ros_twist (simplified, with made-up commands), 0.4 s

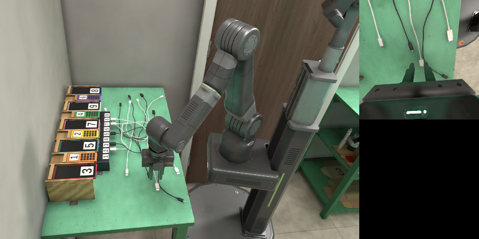R 385 249 54, 1 -1 -100, -98 -19 -1, 24. Camera 335 989 895, -1 -79 -61, -99 -7 11

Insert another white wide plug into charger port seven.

twist: {linear: {x: -0.018, y: 0.016, z: -0.029}, angular: {x: 0.01, y: 0.01, z: 0.18}}
gripper: {position: 0.024}
